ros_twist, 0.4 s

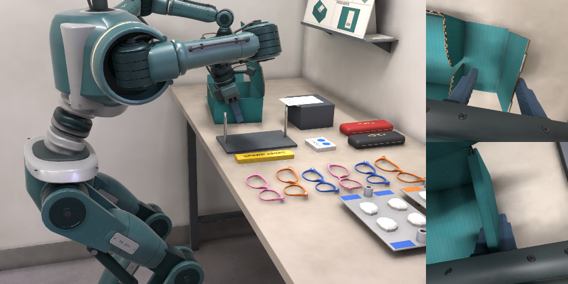R 434 33 18, 31 -11 -94, -31 -95 0, 9. L 523 319 82, 0 0 -100, 37 93 0, 60. Base. Camera -207 -1229 484, 37 85 -36, 91 -40 -1

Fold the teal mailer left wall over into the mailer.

right_twist: {linear: {x: 0.000, y: 0.000, z: 0.000}, angular: {x: 0.00, y: 0.00, z: 0.00}}
right_gripper: {position: 0.004}
left_twist: {linear: {x: 0.009, y: 0.022, z: 0.020}, angular: {x: 0.00, y: 0.00, z: 0.07}}
left_gripper: {position: 0.020}
cmd_vel: {linear: {x: 0.000, y: 0.000}, angular: {z: 0.000}}
